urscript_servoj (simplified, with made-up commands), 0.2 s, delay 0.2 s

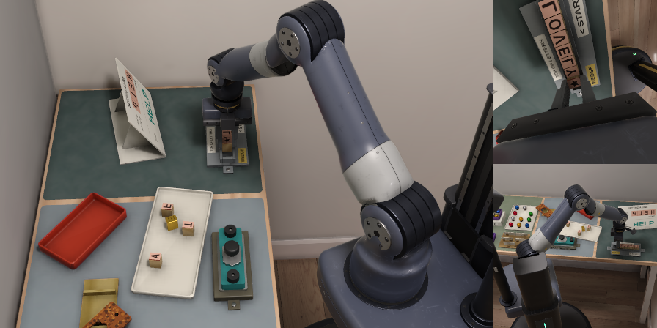R joints 77 53 75 0 51 34, 177 -506 48, 0 -1 -100, -93 36 0, 23. Torso joints 506. Base. Camera 670 630 1252, -30 -63 -72, -91 42 2
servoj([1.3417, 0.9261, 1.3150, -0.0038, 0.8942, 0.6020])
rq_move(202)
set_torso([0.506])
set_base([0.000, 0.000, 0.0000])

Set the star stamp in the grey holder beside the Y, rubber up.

servoj([1.3426, 0.9447, 1.3157, -0.0037, 0.8744, 0.6010])
rq_move(225)
